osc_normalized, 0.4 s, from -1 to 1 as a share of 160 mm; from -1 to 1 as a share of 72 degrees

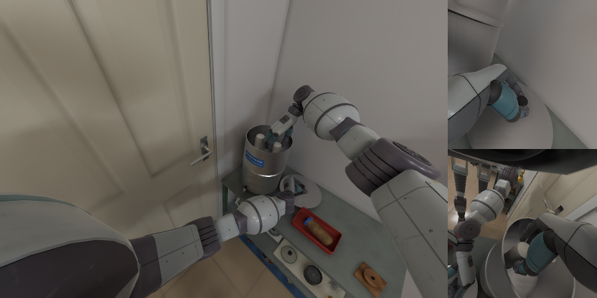R 774 50 320, 1 0 -100, -74 68 -1, 56, tips 21 20 153, 30 96 155, 6 96 154. L 809 -149 42, 52 -67 -54, -79 -61 0, 11, tips 21 -36 153, 23 -80 154, 9 -56 78. Base. Camera 100 36 857, 68 30 -67, 41 -91 0

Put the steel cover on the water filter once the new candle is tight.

[0.001, -0.003, -0.001, 0.000, 0.000, 0.007, 0.07, 0.000, 0.000, 0.000, 0.000, 0.000, 0.000, 0.000, 0.000, 0.000, 0.000, 0.000, 0.000, 0.000, 0.000, 0.000, 1.00, 0.000, 0.000, 0.000, 0.000, 0.000, 0.000, 0.000, 0.000, 0.000, 0.000, 0.000, 0.000]
